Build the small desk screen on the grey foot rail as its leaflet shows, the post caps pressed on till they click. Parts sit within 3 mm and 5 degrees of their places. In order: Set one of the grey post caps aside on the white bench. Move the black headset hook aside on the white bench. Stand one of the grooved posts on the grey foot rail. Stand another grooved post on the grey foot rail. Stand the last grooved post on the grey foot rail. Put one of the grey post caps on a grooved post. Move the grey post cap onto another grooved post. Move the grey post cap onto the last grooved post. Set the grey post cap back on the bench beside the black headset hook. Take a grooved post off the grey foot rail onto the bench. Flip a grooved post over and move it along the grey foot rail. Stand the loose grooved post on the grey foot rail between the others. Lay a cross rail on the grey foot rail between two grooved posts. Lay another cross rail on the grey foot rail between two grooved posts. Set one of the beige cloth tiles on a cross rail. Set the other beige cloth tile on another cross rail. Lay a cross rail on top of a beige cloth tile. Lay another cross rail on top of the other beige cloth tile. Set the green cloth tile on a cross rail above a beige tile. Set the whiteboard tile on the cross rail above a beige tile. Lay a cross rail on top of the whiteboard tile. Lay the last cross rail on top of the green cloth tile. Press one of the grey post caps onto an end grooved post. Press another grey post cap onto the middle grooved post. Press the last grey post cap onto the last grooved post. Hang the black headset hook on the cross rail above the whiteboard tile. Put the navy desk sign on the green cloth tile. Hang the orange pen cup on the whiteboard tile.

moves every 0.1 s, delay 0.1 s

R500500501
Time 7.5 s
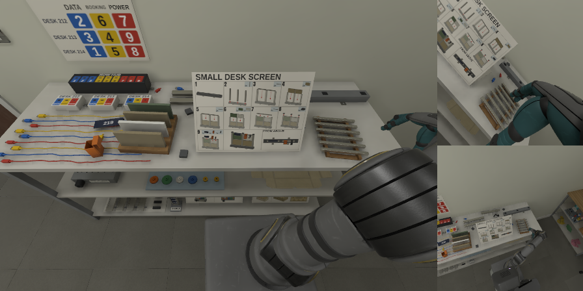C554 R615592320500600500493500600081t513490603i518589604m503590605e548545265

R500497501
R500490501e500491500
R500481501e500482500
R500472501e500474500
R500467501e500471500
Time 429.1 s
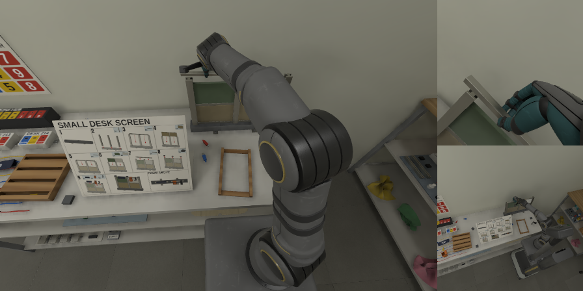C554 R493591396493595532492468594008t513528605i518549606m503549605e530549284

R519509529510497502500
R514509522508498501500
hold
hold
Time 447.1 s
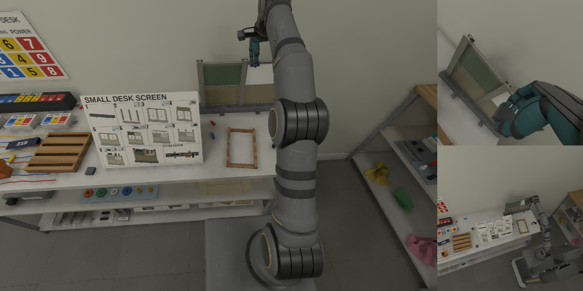C554 R534588406507600495493506600027t513520605i518559606m503559605e535562309

B536560500
B534557499
B532553499
B529548500
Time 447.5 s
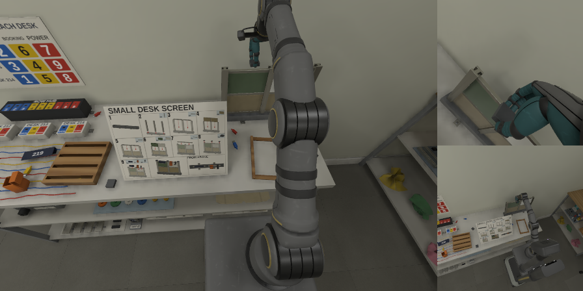C554 R534588406507600495493506600027t513520605i518559606m503559605e536562309

B525542500
B521535499
B517528499
B512520500
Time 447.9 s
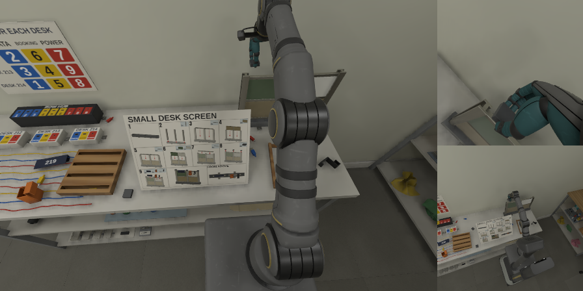C554 R534588406507600495493506600027t513520605i518559606m503559605e538562308

B506511500
hold
hold
hold
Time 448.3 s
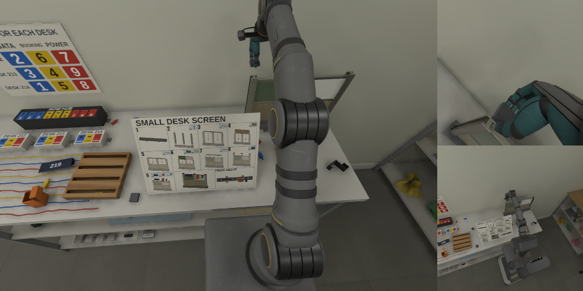C554 R534588406507600495493506600027t513520605i518559606m503559605e539562307

hold
hold
hold
R501507502500500499500
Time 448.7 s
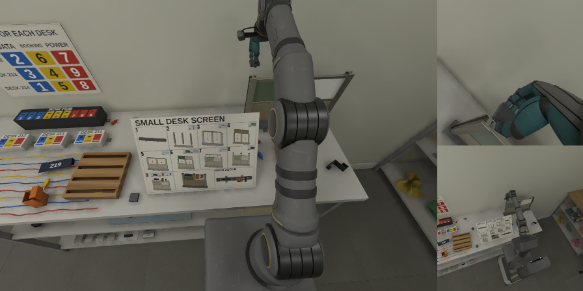C554 R534588406507600495493506600027t513520605i518559606m503559605e539562307

R501512503499499498500
R501513503
hold
hold
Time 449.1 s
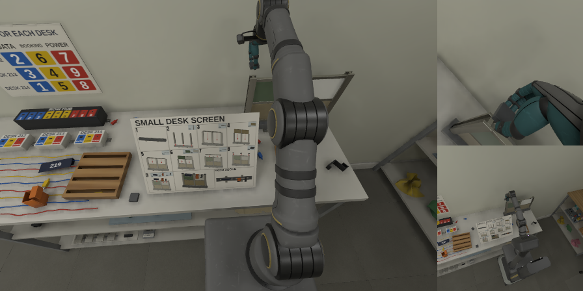C554 R534591407509599494492507599027t513520605i518559606m503559605e538562308

hold
hold
R499507502497500497500
R498513503494499493500
R497518504492498491500
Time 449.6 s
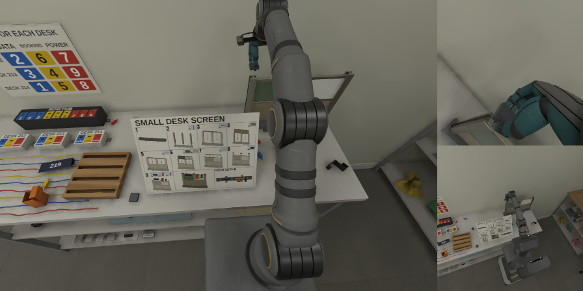C554 R534592407510599493492508599027t513520605i518559606m503559605e538564310

R498519504492498490500
R498516502494499493500t502508498i499494498
R500512501
R501508499
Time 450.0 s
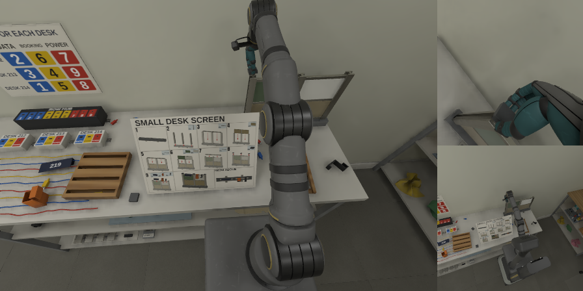C554 R533598408520597485492516598027t513520605i517559605m503559605e536569314

R502506498
R503504497
R505502497
R505501497502500502500
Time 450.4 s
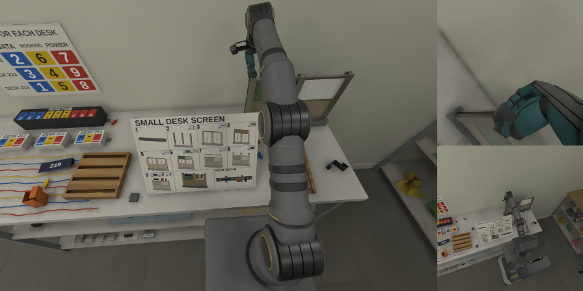C554 R534600407520597485492517598027t514520605i517559605m503559605e536568313

R505501497504500505500t499508498
R504500497506500507500
R504500496507500509500
R504501497508500510500
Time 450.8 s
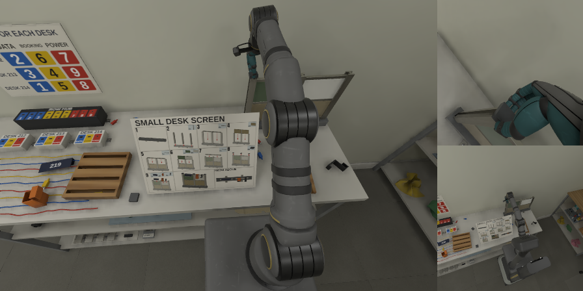C554 R535600406516598489491513599027t513520604i517559605m503559605e538563308

R504501497508500511500
R504502497508500511500
R504502497508500510500
R504502498507500509500
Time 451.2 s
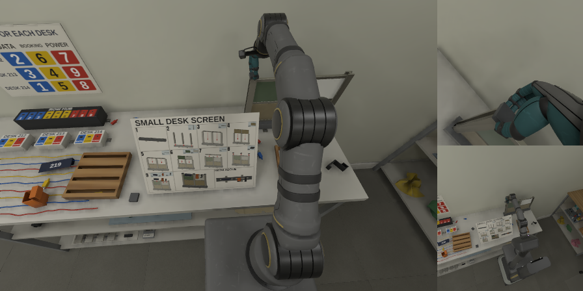C554 R535601406505600497490504599027t513520604i517559605m503559605e540558303

R503502498506500507500
hold
hold
hold
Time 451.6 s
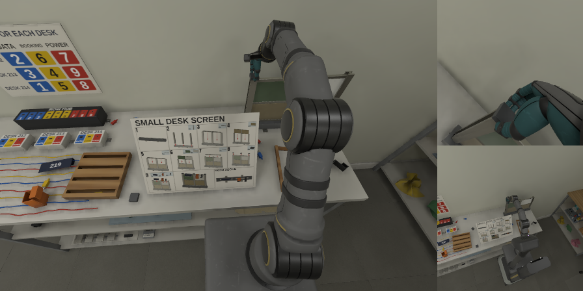C554 R536601405498600503490497599027t513520604i517559605m503559605e542556300

hold
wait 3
R501501501
hold
hold
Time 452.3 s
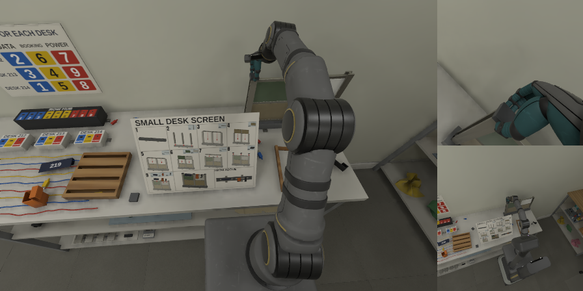C554 R536602406497600503490497599027t513520604i517559605m503559605e542556300

hold
R499501502498500499500t500510498i501494499
R497502503497499498500t500516496i501490498m501495499
R497504503i500490498
R498505502t500516496
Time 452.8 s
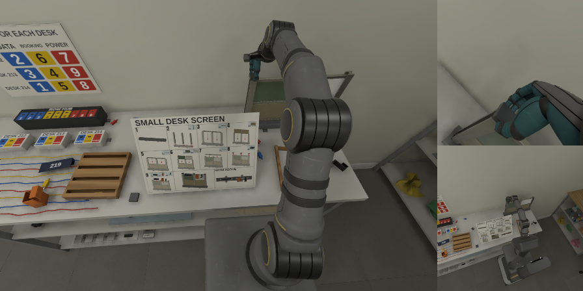C554 R535602406499600501490499599026t513520604i518559605m504559605e542557302

R499505501499500499500t501516496
hold
R500501501
R501498500
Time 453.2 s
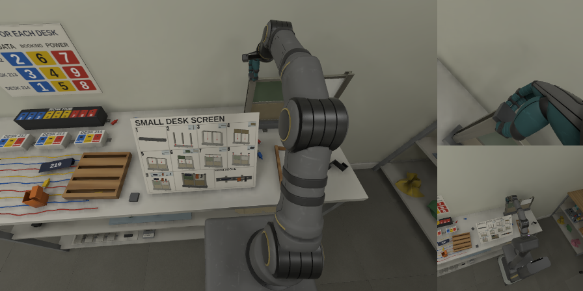C554 R535602406500600501489499599026t512520604i517559605m504559605e541557302

R501494500
R501492500
R500492502
R500493504
